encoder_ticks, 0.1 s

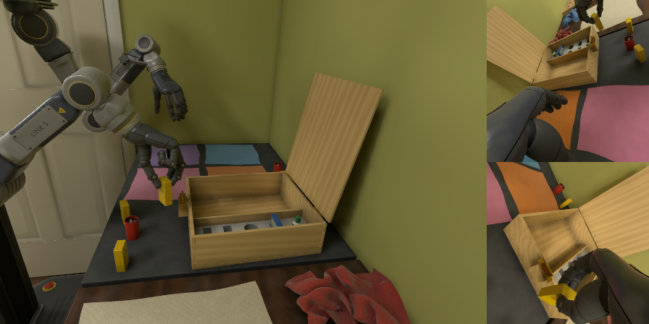R joints -5 9 10 119 7 -89 -34, 452 -213 171, 12 -23 -97, 90 43 1, 13, tips 15 32 124, 24 60 126, 7 61 125, -10 42 56, -22 42 51. L joints 16 27 -3 110 40 -115 -44, 434 182 223, 0 0 -100, -57 82 0, 96, tips 15 12 123, 21 -106 124, 4 -106 125, -13 -107 122, -28 -104 102. Torso joints 613. Base. Camera 509 -787 469, 19 90 -40, 98 -18 5
1993,2150,2161,3402,2123,1038,1661,13,15,32,124,24,60,126,7,61,125,-10,42,56,-22,42,51,2232,2355,2017,3300,2501,738,1548,96,15,12,123,21,-106,124,4,-106,125,-13,-107,122,-28,-104,102,613,0,0,2048

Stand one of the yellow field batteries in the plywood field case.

1997,2226,2164,3318,2068,1053,1708,0,16,47,120,23,53,123,6,55,122,-10,42,57,-21,42,51,2232,2354,2017,3301,2501,737,1548,96,15,12,123,21,-106,124,4,-106,125,-13,-107,122,-28,-104,102,613,0,0,2048
